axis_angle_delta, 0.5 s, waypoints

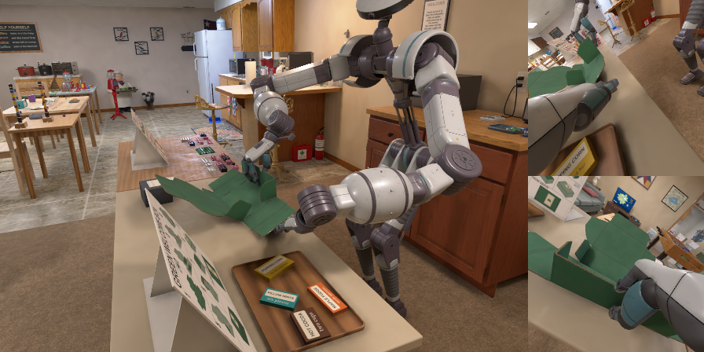R 669 -12 87, 1 1 -100, 100 1 1, 0, tips 21 43 152, 34 60 154, 7 62 153. L 701 418 -3, 0 0 -100, -2 100 0, 35, tips 72 -128 92, 38 -177 119, 6 -189 127. Base. Camera 1126 1207 586, -35 -87 -35, -93 38 -2

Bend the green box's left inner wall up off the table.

right position: -0.7 0.0 -6.1; rotation: -0.20 0.46 0.86 0.1; thumb: 0.3 2.7 -1.0; index: -0.5 -1.4 -0.7; middle: 0.0 -0.9 -0.5
left position: 0.0 -1.3 0.2; rotation: -0.97 0.08 -0.23 0.2; gripper: 3.4; thumb: -0.1 0.0 0.0; index: -0.1 0.0 0.1; middle: 0.0 -0.1 -0.2
base: 0.0 0.0 0.0
